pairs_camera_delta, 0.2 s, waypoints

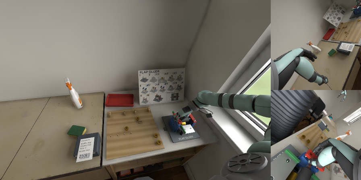R 277 192 650, -7 74 67, -98 7 -18, 15, tips 14 25 105, 18 52 105, 3 52 105. L -479 158 222, -4 75 66, -14 65 -75, 64, tips 13 -1 104, 17 -78 106, 3 -77 105. Base. Head -22 36. Camera 1403, 4 -75 -66

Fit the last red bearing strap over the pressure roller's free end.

R: position x=+0 y=+0 z=+0 rotation rx=+0.1 ry=+0.0 rz=+0.0 grip=-15 thumb thumb_x=+2 thumb_y=+17 thumb_z=-5 index index_x=-2 index_y=-11 index_z=-4 middle middle_x=+0 middle_y=-6 middle_z=-3 | L: thumb thumb_x=+0 thumb_y=+0 thumb_z=+0 middle middle_x=+0 middle_y=+0 middle_z=+0 | base forward=+0 left=+0 turn_left=+0.0 | head pan=+0.2 tilt=+0.1
